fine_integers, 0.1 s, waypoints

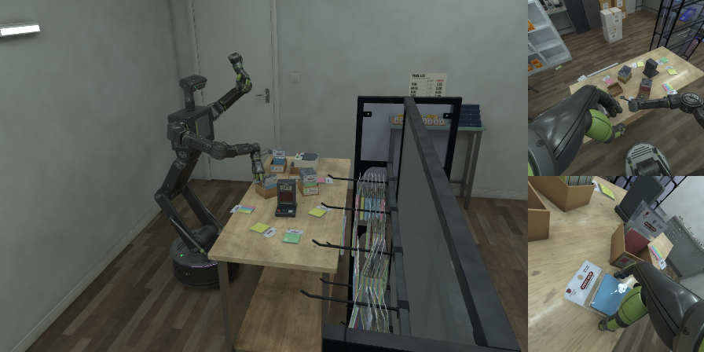R 528 -46 13, 2 -2 -100, 58 -81 3, 93, tips 15 -8 123, 23 97 127, 6 104 125, -10 40 66, -22 39 59. L 316 157 551, -12 -46 -88, -99 -2 15, 19, tips 14 -30 124, 23 -64 125, 6 -64 125, -10 -40 66, -21 -39 60. Base. Camera 1527 -2157 1091, -38 83 -40, 91 40 -4
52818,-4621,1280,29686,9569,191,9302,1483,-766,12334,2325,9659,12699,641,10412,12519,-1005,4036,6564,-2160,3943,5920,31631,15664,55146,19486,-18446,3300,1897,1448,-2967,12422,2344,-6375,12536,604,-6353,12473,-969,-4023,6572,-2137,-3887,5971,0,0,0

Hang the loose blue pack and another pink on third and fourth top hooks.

52758,-4695,1031,29671,9723,195,7293,1478,272,12452,2367,9921,12516,621,9689,12498,-1010,4017,6585,-2112,3907,5925,31731,15637,55129,19655,-18374,3373,1895,1445,-2977,12422,2353,-6451,12530,603,-6343,12470,-976,-3941,6480,-2096,-3892,5921,10,-5,-4
